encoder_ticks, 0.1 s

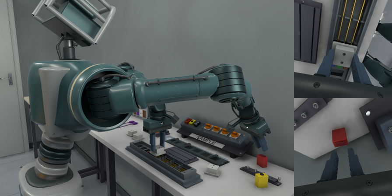R joints 101 41 -121 74 -100 53 -120, 644 -342 932, 44 -16 -88, 35 94 0, 22. L joints 96 0 -104 100 -87 76 9, 336 -78 918, 1 1 -100, -100 0 -1, 35. Torso joints 400. Base. Camera -203 -780 1288, 56 81 -18, 82 -57 -1
3200,2520,669,2887,911,2652,681,22,3140,2048,862,3185,1061,2909,2149,35,400,0,0,2048

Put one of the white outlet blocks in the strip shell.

3199,2519,668,2887,909,2650,684,22,3130,2042,846,3179,1050,2898,2150,0,402,0,0,2048
